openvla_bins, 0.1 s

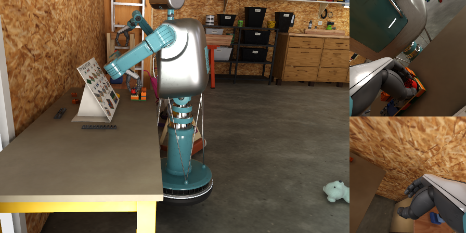R -375 -519 2152, -5 95 31, -97 -12 23, 40, tips 15 19 124, 21 74 125, 4 74 125. L -261 -169 1897, -4 94 34, -100 -3 -4, 24, tips 15 -27 124, 21 -64 125, 4 -67 125. Base. Camera 1223, 5 -95 -31

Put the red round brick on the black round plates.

128 128 128 128 128 128 107 128 128 128 128 128 128 128 128 128 128 129 128 128 128 128 23 128 128 128 128 128 128 128 128 128 128 128 128
